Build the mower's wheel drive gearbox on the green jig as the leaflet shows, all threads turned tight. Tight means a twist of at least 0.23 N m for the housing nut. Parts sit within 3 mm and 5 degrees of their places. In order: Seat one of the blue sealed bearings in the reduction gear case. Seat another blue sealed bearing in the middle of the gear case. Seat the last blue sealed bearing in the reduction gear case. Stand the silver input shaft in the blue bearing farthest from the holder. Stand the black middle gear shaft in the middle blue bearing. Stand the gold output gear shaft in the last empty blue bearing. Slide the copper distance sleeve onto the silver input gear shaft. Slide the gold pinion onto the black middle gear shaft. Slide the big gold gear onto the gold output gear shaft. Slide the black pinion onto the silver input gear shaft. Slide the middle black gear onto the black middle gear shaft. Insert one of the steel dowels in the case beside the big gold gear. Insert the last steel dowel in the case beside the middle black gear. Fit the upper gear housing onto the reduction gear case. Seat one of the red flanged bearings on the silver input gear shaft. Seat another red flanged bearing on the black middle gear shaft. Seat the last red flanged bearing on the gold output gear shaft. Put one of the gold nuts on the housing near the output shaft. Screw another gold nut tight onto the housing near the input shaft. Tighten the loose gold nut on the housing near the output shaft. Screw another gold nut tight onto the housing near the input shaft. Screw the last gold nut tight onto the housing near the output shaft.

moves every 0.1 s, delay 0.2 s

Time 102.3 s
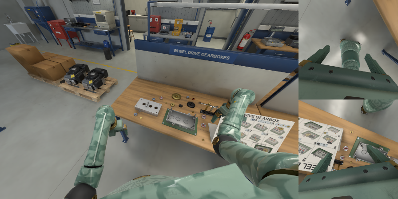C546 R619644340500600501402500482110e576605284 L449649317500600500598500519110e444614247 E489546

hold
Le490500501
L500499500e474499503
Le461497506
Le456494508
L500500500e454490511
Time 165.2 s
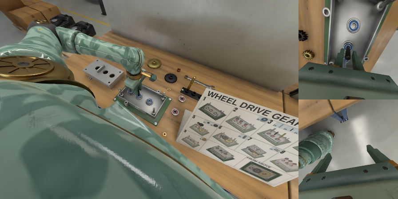C560 R608607160500600500576501435110e596481172 L483618329500600500448500415025e413548338 E540560

hold
hold
hold
L500494499
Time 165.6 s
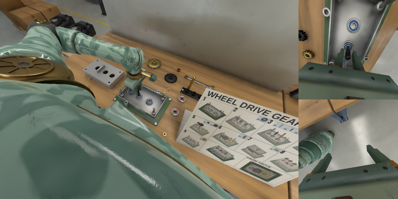C560 R608607160500600500576501435110e596481172 L483618329500600500448500415025e413548339 E540560

L501486500
L503476501
L508470502
L524473503
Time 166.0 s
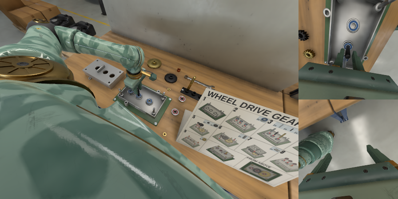C560 R608607160500600500576501435110e596481172 L483615329501600500448500415025e413547339 E540560

L543480506500501501507
L556486508
L562488509
L564488509
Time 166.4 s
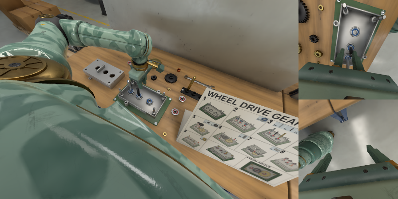C560 R608607160500600500576501435110e597481172 L493605331500600500448500415032e423546344 E540560

L564488509500500499500
L563489509
L563489509
L563489509
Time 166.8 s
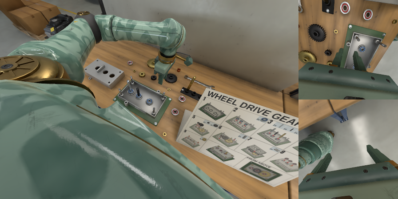C560 R608607160500600500576501435110e596481172 L519600335499600500447499415032e449547349 E540560

L562490509
L556492508500501499500
L546495507
L530501505
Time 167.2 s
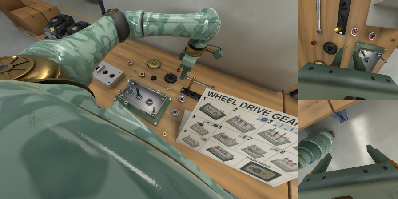C560 R608607160500600500576501435110e596481172 L545595338499600499447499415032e474544347 E540560

L516507503
hold
L501503501
hold
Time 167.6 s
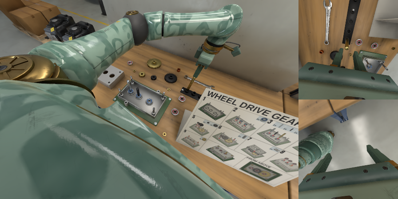C560 R608607160500600500576501435110e596481172 L559595340500600499447499416032e488544341 E540560

hold
L499505501
L499512503
L500521502
